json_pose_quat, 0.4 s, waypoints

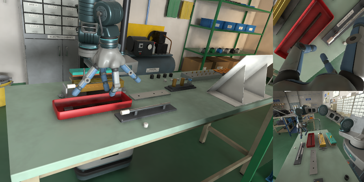R 620 -217 116, -1 10 -100, 100 5 0, 23, tips 0 -21 157, 124 0 138, 0 21 157, -124 0 139. Base. Camera 1212 -486 404, -77 50 -40, 49 86 14
{"arm": {"position": [0.620, -0.217, 0.116], "rotation": [0.037, -0.690, -0.722, -0.033], "gripper": 0.023, "thumb": [0.000, -0.021, 0.157], "index": [0.124, 0.000, 0.138], "middle": [0.000, 0.021, 0.157], "ring": [-0.124, 0.000, 0.139]}, "base": [0.000, 0.000, 0.000]}

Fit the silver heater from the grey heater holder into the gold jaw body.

{"arm": {"position": [0.648, -0.171, 0.107], "rotation": [0.058, -0.685, -0.724, -0.057], "ring": [-0.124, 0.000, 0.138]}}
